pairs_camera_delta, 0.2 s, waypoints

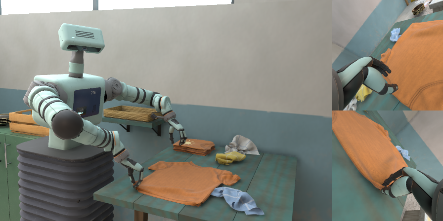R -123 297 1240, -3 99 17, 99 5 -15, 0, tips 12 36 104, 19 46 105, 3 38 105. L 51 154 1495, -3 99 16, -83 -11 55, 32, tips 13 -17 104, 18 -61 105, 3 -62 105. Base. Camera 1324, 3 -99 -16

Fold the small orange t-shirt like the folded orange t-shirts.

R: position x=-1 y=+0 z=+0 rotation rx=+0.1 ry=+0.0 rz=-0.1 thumb thumb_x=+6 thumb_y=+36 thumb_z=-25 index index_x=-3 index_y=-23 index_z=-13 middle middle_x=+3 middle_y=-13 middle_z=-9 | L: position x=-1 y=+0 z=+0 rotation rx=+0.0 ry=+0.0 rz=-0.1 grip=+1 thumb thumb_x=+0 thumb_y=+0 thumb_z=+0 index index_x=+0 index_y=-1 index_z=+0 middle middle_x=+0 middle_y=-1 middle_z=+0 | base forward=+0 left=+0 turn_left=+0.0
